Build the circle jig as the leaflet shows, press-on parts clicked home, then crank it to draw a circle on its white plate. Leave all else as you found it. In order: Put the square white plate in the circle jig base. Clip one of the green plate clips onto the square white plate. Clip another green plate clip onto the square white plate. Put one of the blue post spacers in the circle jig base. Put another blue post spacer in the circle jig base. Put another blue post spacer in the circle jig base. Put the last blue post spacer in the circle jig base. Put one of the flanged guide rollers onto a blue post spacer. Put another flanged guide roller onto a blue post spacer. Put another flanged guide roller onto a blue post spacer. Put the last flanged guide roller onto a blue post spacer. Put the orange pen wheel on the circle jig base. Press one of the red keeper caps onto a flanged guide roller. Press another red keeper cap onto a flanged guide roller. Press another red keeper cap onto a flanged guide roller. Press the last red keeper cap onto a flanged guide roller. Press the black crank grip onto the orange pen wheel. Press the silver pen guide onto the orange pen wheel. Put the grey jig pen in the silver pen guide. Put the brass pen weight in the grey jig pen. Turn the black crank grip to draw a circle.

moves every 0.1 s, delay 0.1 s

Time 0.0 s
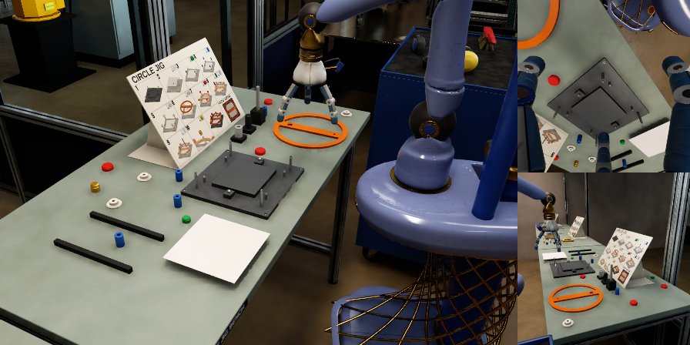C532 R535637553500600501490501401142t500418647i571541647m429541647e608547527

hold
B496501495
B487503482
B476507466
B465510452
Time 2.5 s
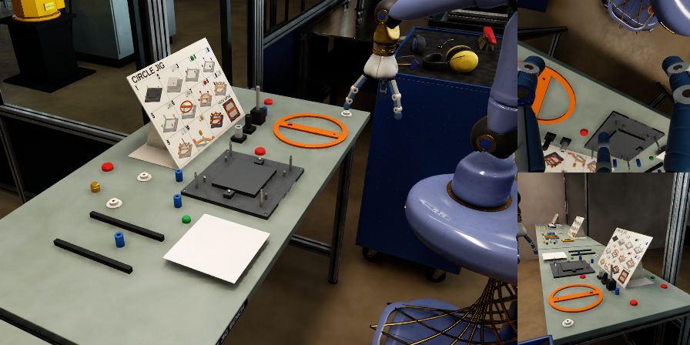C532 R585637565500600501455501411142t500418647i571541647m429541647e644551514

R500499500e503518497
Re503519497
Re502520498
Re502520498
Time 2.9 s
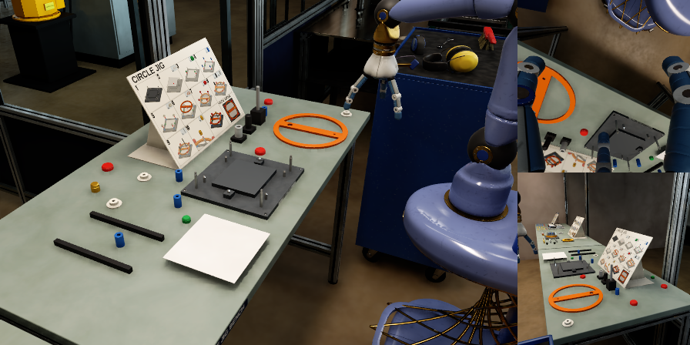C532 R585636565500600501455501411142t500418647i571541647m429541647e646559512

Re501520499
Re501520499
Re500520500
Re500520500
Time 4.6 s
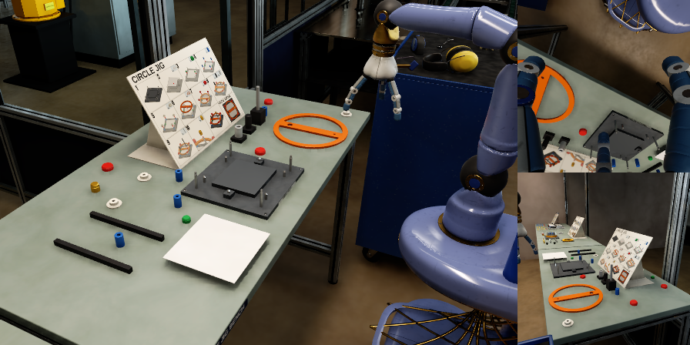C532 R583637563498600502458501409142t500419647i570540647m430540647e647579510

R484507472504490507500t500510500i491495500m509495500
R484507471504490507500t500507500i491495500m509495500
R484507471504490507500t500506500i491495500m509495500
R485506472505490506500t500505500i491495500m509495500
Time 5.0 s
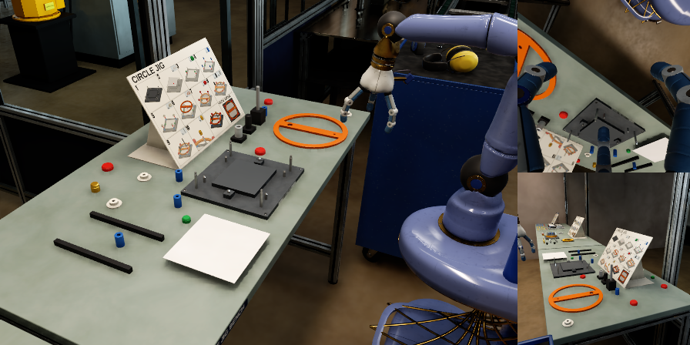C532 R576640550487599507472503404119t500432647i558534647m442534647e654580504

R485506472505490506500t500506500i491495500m509495500
R484507471505490506500t500507500i491495500m509495500
R484507472505490506500t500508500i490494500m509494500
R484507472505490506500t500508500i490494500m510494500
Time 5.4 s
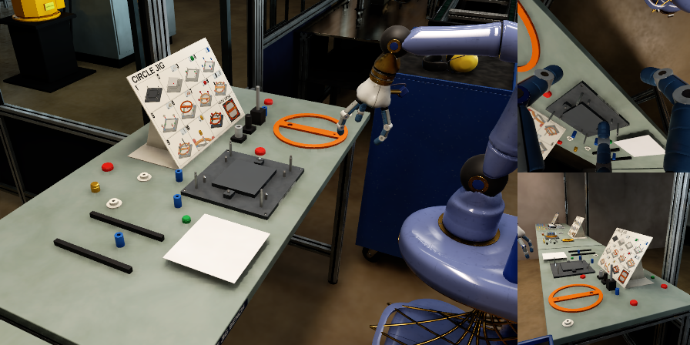C532 R568643537477597513487510401098t500440647i548528647m452528647e658581501

R484507472506490506500t500508500i490494500m510494500
R484506472506490506500t500508500i490494500m510494500e506502493
R485507472506490506500t500508500i489494500m511494500
R484507472507490506500t500510500i489494500m511494500
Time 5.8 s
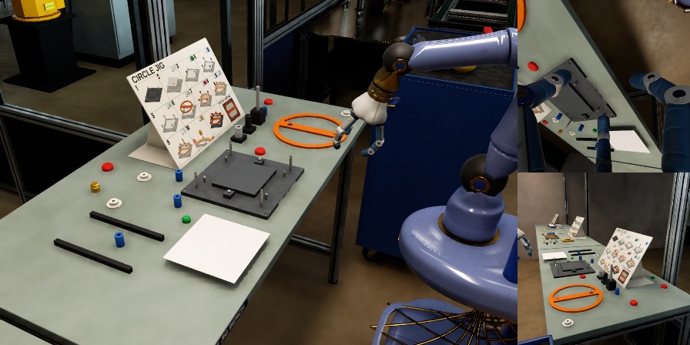C532 R560646525467593517501519402074t500450647i536521647m464521647e661581499

R484507472507490506500t500512500i489494500m511494500
R484507472507491505500t500512500i489493500m512494500
R484507471507491505500t500513499i490494499m511494499
R484507472508491506500t500513499i494497499m506497499
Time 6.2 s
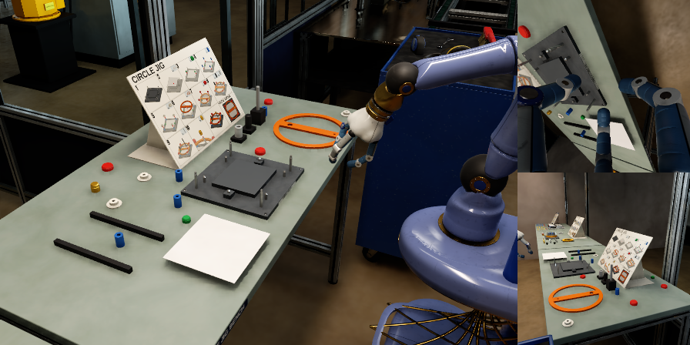C532 R553650513457588522514530406046t500463647i524514647m476514647e660581498

R485507472508491505500t500513500i496498500m504497500
R484507472508491505500t500504500i498499499m502499499
R483507472508492505500t500502499i493496498m507496498e486499497
R484507472509492505500t500502500i499499500m501499500
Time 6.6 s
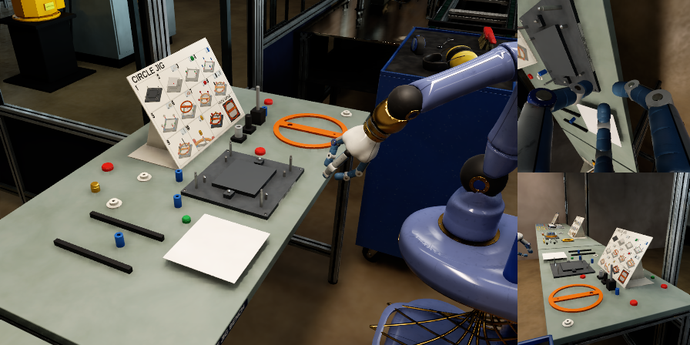C532 R545653500448581526523543413026t500477647i517510647m483510647e655581498

R484507472509492504500t500503500i499499500m501499500
R487508475508492503500t500506499i496497498m504497498
R488506478507493503500t500501500i502501500m498501500e450498547
R487504478507493504500t500502500i499500500m501500500
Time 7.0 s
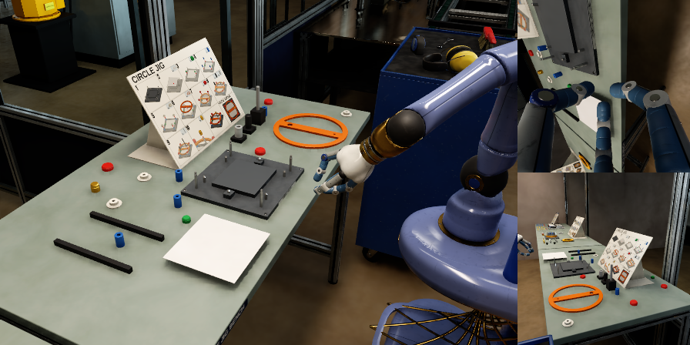C532 R538656488440574530530556423020t500479646i514508646m486508646e645580501

R483505475508493505500i503502502m496502502
R483508470510493505500
R484509470511493504500i502501501
R484509472511493504500m499501500
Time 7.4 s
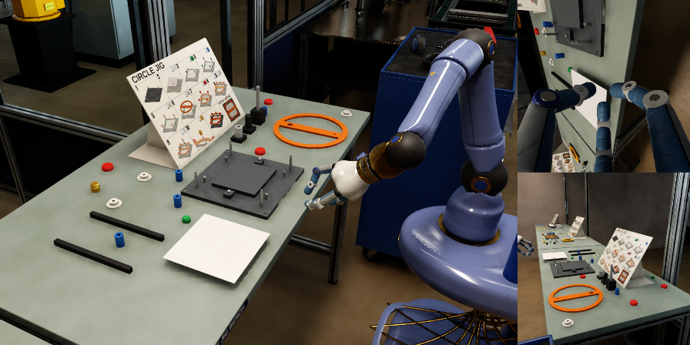C532 R531658477433567533534567434020t500481646i515509646m484509646e618584517

R484508471511493504500
R484508472511493504500
R484509473511494504500e469521479
R483511474511494504500
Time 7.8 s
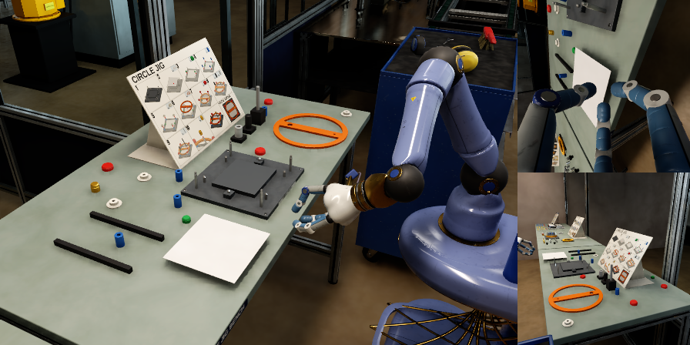C532 R524661465426557536536578449022t500481646i516509647m484509646e601592509

R482515476511494504500
R482517479511494504500
R481520482512494504500
R482522486511495504500
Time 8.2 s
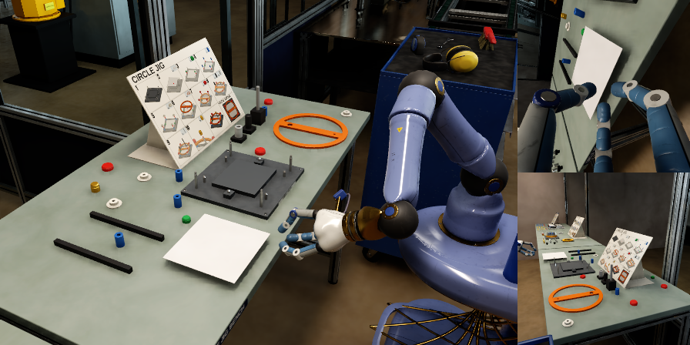C532 R517666455422548539536586464022t500481646i516509647m484510646e590602499

R484522489510496503500
R488517494508497502500
R494509498504498501500
hold
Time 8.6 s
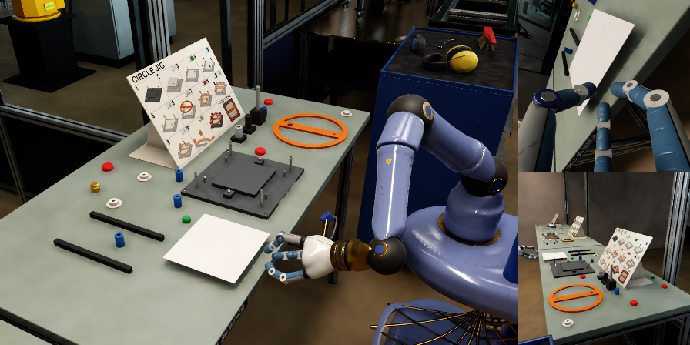C532 R508676449417538541533593482022t500481646i516509647m484510646e584612490

hold
hold
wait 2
R500499501
hold
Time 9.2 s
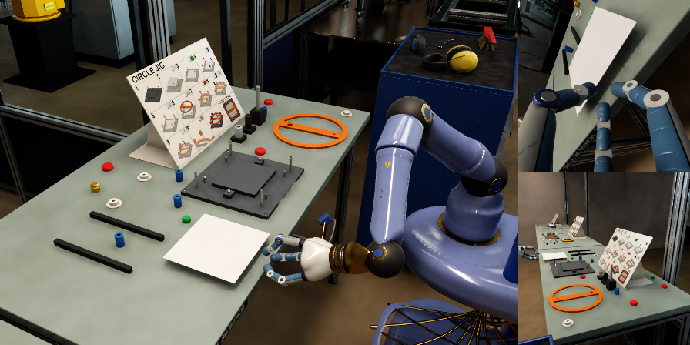C532 R508676449416537541533593484022t500481646i516509647m484510646e583612490

hold
R494503503e495505503
R487507507
R483507509
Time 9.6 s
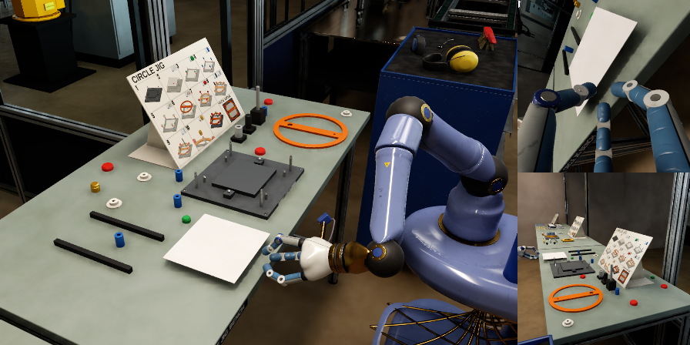C532 R507677450416537541533593483022t500481646i516509647m484510646e583613491

R483504508
R483502508
R485501508
R492500505
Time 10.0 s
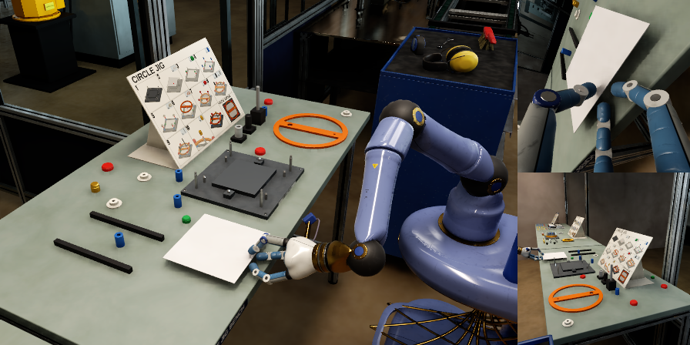C532 R499679454417537541533593484022t500481646i516509647m484510646e580615492

hold
R500499500
Rt500502500i497498500m502499500
Rt500504500i495497500m504498500
hold
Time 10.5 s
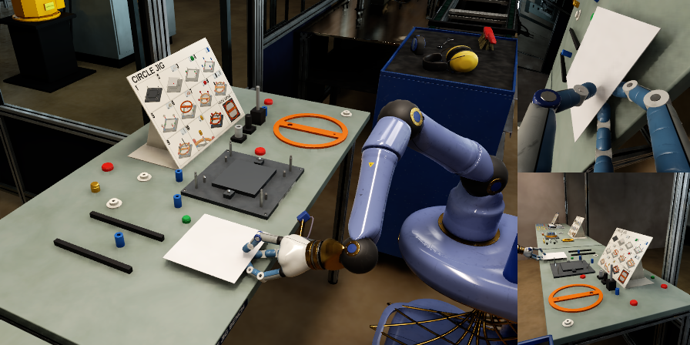C532 R497679455416537541533593484021t500481646i516509647m484509646e580615493

Rt500504500i495497499m504497500
Rt500504500i495497499m504497500
Rt500504500i495497500m504497500
Rt500504500m505498500
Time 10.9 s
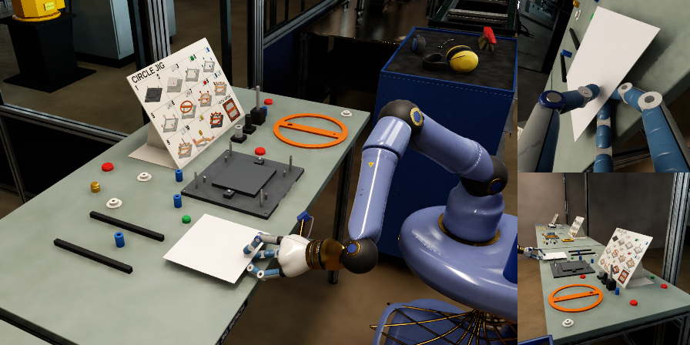C532 R497679455416537541533593484010t500486646i511506647m488507647e580615493

Rt500504500i496497500m505497500
Rt500499500i495497499m505497499
Rt500501500i497498499
R500500500t500505497i493495495m507496495
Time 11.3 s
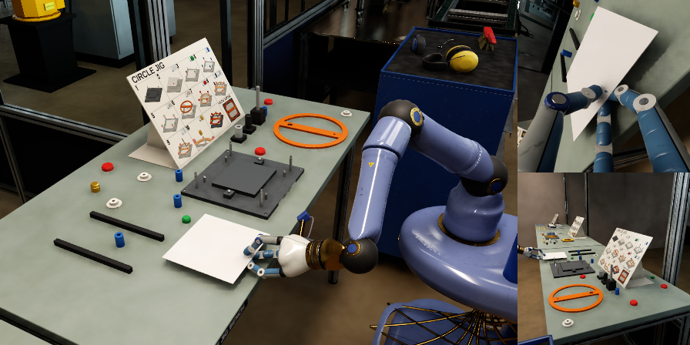C532 R497679455416537541533593484003t500488647i507505648m493505647e580615493

Rt500511495i487492491m512493492
Rt500514493i483490488m516490489
Rm515491489
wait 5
R501500499
hold
hold
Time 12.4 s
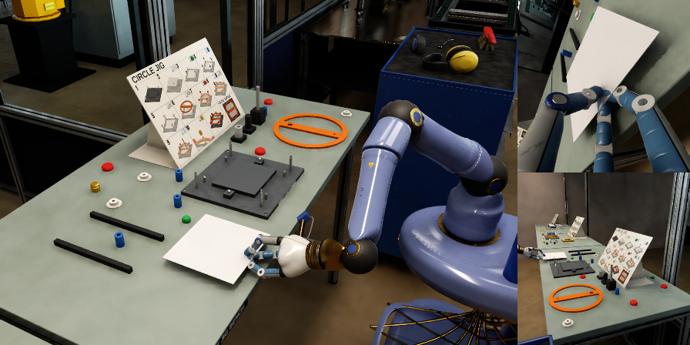C532 R497679455416537541533593484000t500491646i505504646m494504646e580616493

hold
R500495500501500503500
R500491500503500506500
R501488500504500508500
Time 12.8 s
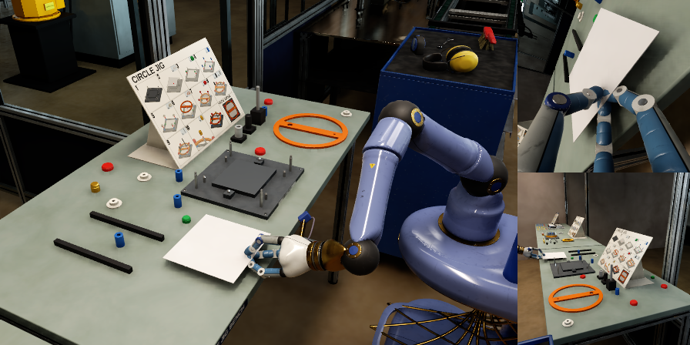C532 R497678454415534541530594485000t500491646i505504646m494504646e580615492

R501486501504500510500
R500483502506500512500
R500481502506500513500e501502494
R499480504507500514500e500502496
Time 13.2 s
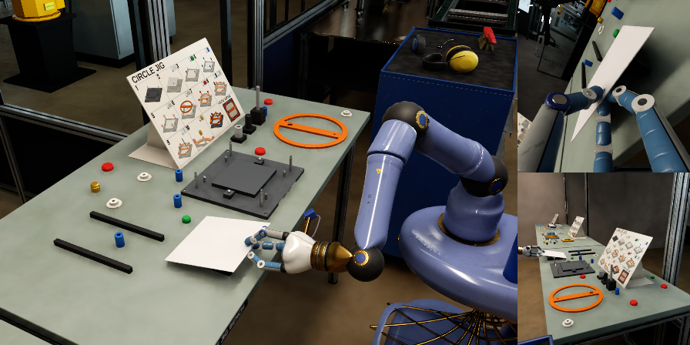C532 R497672455412519543517598491000t500491646i505503646m494503646e581615489

R498478508507501514500
R497475515504501509500
R496473523
R495476530
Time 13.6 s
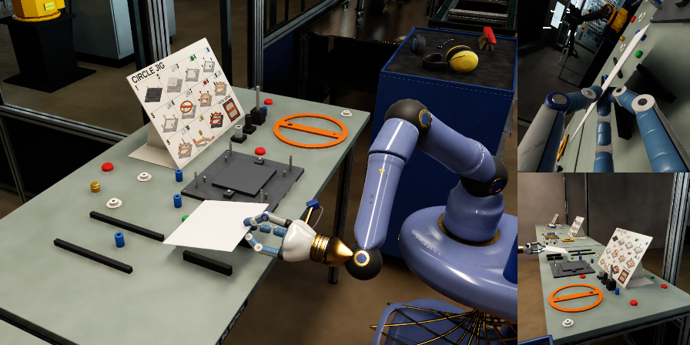C532 R496661459410500544500600500000t500490647i505504646m494504646e583613489

R496481532
R499485534
R502488536e512483524
R506492537
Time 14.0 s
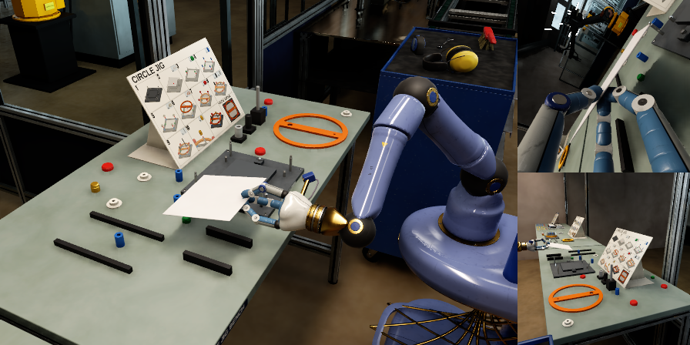C532 R495652475410500544500600500000t500490647i505504646m494504646e588604498

R508495538
R510497537
R511498537
R512499536
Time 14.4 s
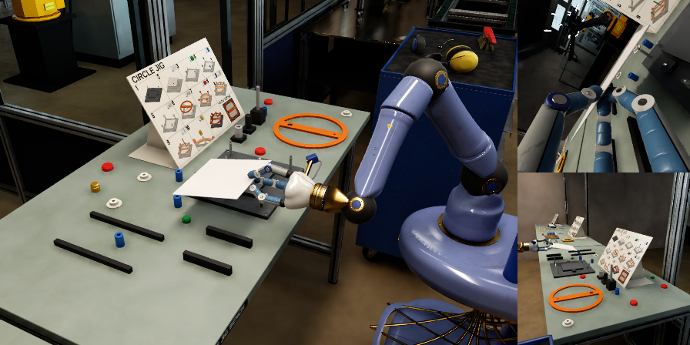C532 R499651491410500544500600500000t500490647i505504646m494504646e595597507

R512499536
R511499537
R511498536
R511499536
